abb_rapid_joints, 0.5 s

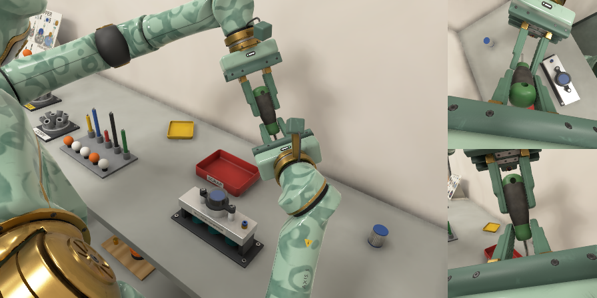R joints 36 27 -10 119 -119 60 -60, 538 -112 285, 55 83 1, 78 -52 36, 27. L joints 107 6 -69 67 -108 100 -87, 540 -85 319, 3 -54 -84, -86 42 -30, 32. Torso joints 299. Base. Camera 80 -455 614, 57 60 -57, 75 -66 5
T_ROB_R: MoveAbsJ [35.7,26.9,-9.8,119.5,-118.7,59.7,-59.9], vmax, fine, tool0;
T_ROB_R: g_MoveTo 26.6;
T_ROB_L: MoveAbsJ [106.6,6.3,-69.0,67.1,-108.5,99.7,-87.0], vmax, fine, tool0;
T_ROB_L: g_MoveTo 31.9;
Set_torso [299.4];
Set_base [0.0,0.0,0.0];

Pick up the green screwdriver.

T_ROB_R: MoveAbsJ [35.6,26.7,-9.8,119.5,-118.8,59.5,-60.0], vmax, fine, tool0;
T_ROB_R: g_MoveTo 59.6;
T_ROB_L: MoveAbsJ [106.6,6.4,-69.0,67.0,-108.4,99.8,-87.2], vmax, fine, tool0;
T_ROB_L: g_MoveTo 0.2;
Set_base [0.1,-0.2,0.0];
